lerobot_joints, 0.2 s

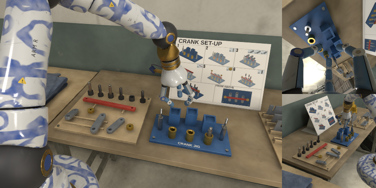R joints -16 33 -58 105 30 42 6, 488 -265 137, 16 -26 -95, 49 -81 30, 43, tips 0 -30 147, 26 15 147, -26 15 146. Torso joints 512. Base. Camera -106 -269 537, 81 20 -54, 24 -97 0
{"j1.pos": -16.4, "j2.pos": 32.7, "j3.pos": -57.5, "j4.pos": 105.5, "j5.pos": 30.0, "j6.pos": 42.2, "j7.pos": 6.0, "grip.pos": 31, "thumb_x.pos": 0.0, "thumb_y.pos": -30.0, "thumb_z.pos": 146.6, "index_x.pos": 25.6, "index_y.pos": 14.9, "index_z.pos": 146.5, "middle_x.pos": -25.5, "middle_y.pos": 14.7, "middle_z.pos": 146.3, "t1.pos": 512.5, "forward.pos": 0.0, "left.pos": 0.0, "turn_left.pos": 0.0}

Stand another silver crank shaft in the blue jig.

{"j1.pos": -19.3, "j2.pos": 29.0, "j3.pos": -52.4, "j4.pos": 107.2, "j5.pos": 26.7, "j6.pos": 40.1, "j7.pos": -6.8, "grip.pos": 31, "thumb_x.pos": 0.0, "thumb_y.pos": -30.4, "thumb_z.pos": 146.7, "index_x.pos": 25.7, "index_y.pos": 14.9, "index_z.pos": 146.5, "middle_x.pos": -25.6, "middle_y.pos": 14.7, "middle_z.pos": 146.3, "t1.pos": 513.1, "forward.pos": 0.0, "left.pos": 0.2, "turn_left.pos": 0.0}
